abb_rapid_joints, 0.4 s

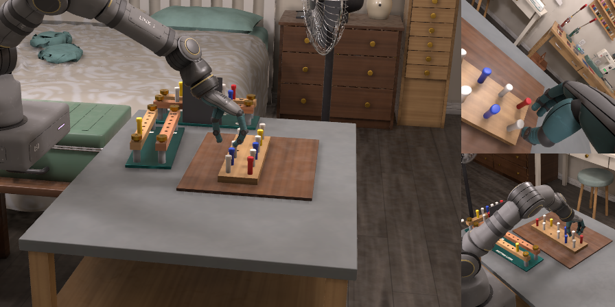R joints 31 46 48 95 -83 37 74, 601 26 103, -1 -1 -100, 98 -21 0, 28, tips 12 19 104, 18 60 105, 4 60 106. Torso joints 514. Base. Camera 834 -1588 662, -13 93 -34, 99 15 2
MoveAbsJ [31.4,46.4,48.1,95.2,-83.5,36.8,73.6], vmax, fine, tool0;
g_MoveTo 28.4;
Set_thumb [12.5,18.8,104.0];
Set_index [17.8,59.9,105.0];
Set_middle [3.6,59.8,105.6];
Set_torso [514.0];
Set_base [0.0,0.0,0.0];

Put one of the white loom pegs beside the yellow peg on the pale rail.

MoveAbsJ [30.0,48.3,45.9,94.9,-86.3,35.1,75.8], vmax, fine, tool0;
g_MoveTo 28.7;
Set_thumb [12.6,18.9,104.0];
Set_index [17.8,59.8,105.0];
Set_middle [3.7,60.0,105.2];
Set_base [-0.1,0.0,0.0];
